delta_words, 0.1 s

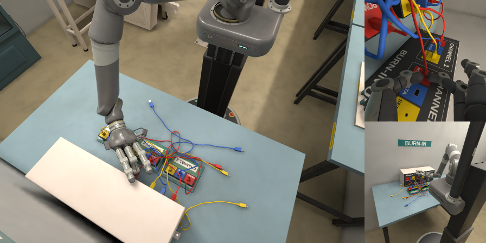R -159 712 175, 40 29 -87, 34 -93 -15, 6, tips 0 -16 157, 30 95 176, 0 13 160, -30 94 177. Base. Camera 839, 1 87 49, 100 -1 0

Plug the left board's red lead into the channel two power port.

R left 3 down 1 near 9 tipaway 0 close 6t500520487i500500500m500470479r500500500 B500500500
